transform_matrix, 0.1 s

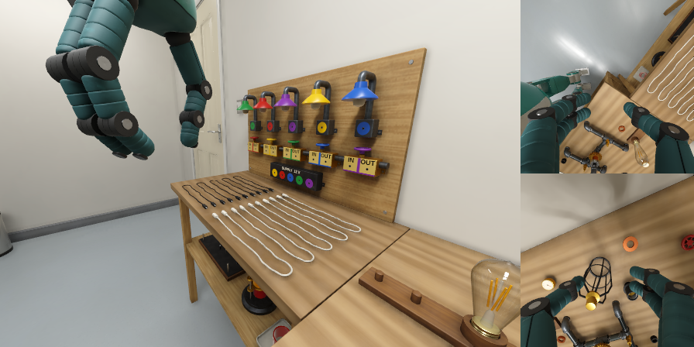R 415 -625 188, 0 0 -100, -85 -52 -1, 63, tips 0 -41 146, 12 39 146, -12 39 147. L 351 151 303, 1 0 -100, 99 -13 1, 46, tips 0 32 145, 12 -31 146, -12 -31 146. Base. Head 14 15. Camera 199 23 313, 94 24 -25, 25 -97 0
right matrix: 0.523 -0.852 0.003 0.415 -0.852 -0.523 0.005 -0.625 -0.002 -0.005 -1.000 0.188; gripper: 0.063; thumb: 0.000 -0.041 0.146; index: 0.012 0.039 0.146; middle: -0.012 0.039 0.147
left matrix: 0.132 0.991 0.006 0.351 0.991 -0.132 -0.005 0.151 -0.004 0.006 -1.000 0.303; gripper: 0.046; thumb: 0.000 0.032 0.145; index: 0.012 -0.031 0.146; middle: -0.012 -0.031 0.146
base: 0.000 0.000 0.000
head: 0.250 0.254

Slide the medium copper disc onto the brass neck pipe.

right matrix: 0.243 -0.970 0.005 0.387 -0.970 -0.243 0.004 -0.660 -0.002 -0.005 -1.000 0.153; index: 0.012 0.040 0.146; middle: -0.012 0.040 0.147
left matrix: 0.132 0.991 0.005 0.351 0.991 -0.132 -0.004 0.151 -0.003 0.005 -1.000 0.302; thumb: 0.000 0.033 0.145
